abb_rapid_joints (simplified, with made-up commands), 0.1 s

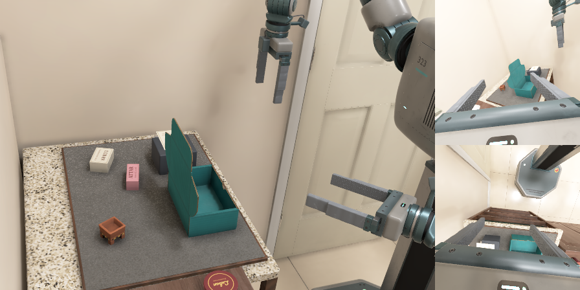R joints -20 138 9 138 114 -47 51, 395 -340 299, 0 0 -100, 0 100 0, 128. L joints -3 27 12 143 -102 57 -34, 481 171 316, 63 -78 -7, -77 -61 -18, 128. Torso joints 768. Base. Camera 983 860 901, -30 -80 -52, -95 30 8
T_ROB_R: MoveAbsJ [-19.7,138.5,8.8,137.8,114.0,-47.0,50.9], v10, fine, tool0;
T_ROB_R: g_MoveTo 128.0;
T_ROB_L: MoveAbsJ [-3.0,27.3,12.1,142.8,-102.1,57.4,-33.6], v10, fine, tool0;
T_ROB_L: g_MoveTo 128.0;
Set_torso [767.9];
Set_base [0.0,0.0,0.0];

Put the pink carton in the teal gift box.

T_ROB_R: MoveAbsJ [-19.4,138.3,8.6,137.9,113.9,-47.1,50.9], v150, fine, tool0;
T_ROB_L: MoveAbsJ [-3.0,27.2,12.1,143.1,-102.3,57.5,-33.4], v300, fine, tool0;
Set_base [35.3,42.6,-3.9];
